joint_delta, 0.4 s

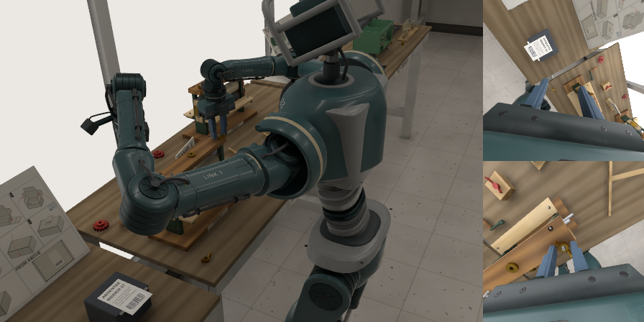R joints 79 37 -75 102 -97 100 85, 454 -147 244, 0 0 -100, -37 -93 0, 28. L joints 120 74 -94 120 100 -97 -83, 395 318 394, 24 0 -97, 75 -64 19, 58. Torso joints 475. Base. Camera -362 1021 986, 46 -73 -51, -86 -51 -5

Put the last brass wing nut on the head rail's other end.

R546525492517542505501500 L499500500502499501502500 T501 B500500500
